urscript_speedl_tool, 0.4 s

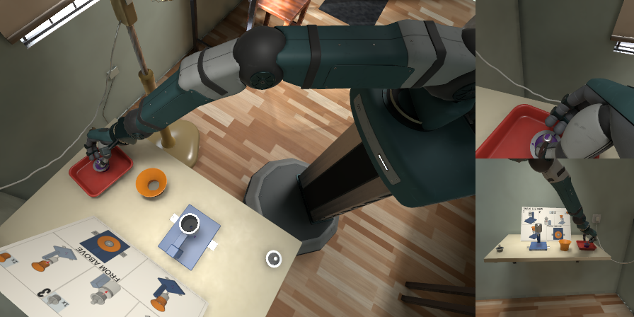R -344 728 287, -31 83 -46, -77 6 63, 23, tips 15 28 125, 21 66 125, 4 66 125. Base. Camera 787, 10 92 39, 99 -11 0

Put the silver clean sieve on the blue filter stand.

speedl(in_tool([0.011, -0.136, -0.110, 0.02, -0.01, -0.07]), a=5)
rq_move(193)
set_thumb([0.000, 0.000, 0.000])
set_index([0.000, 0.000, 0.000])
set_middle([0.000, 0.000, 0.000])
set_base([0.000, 0.000, 0.000])
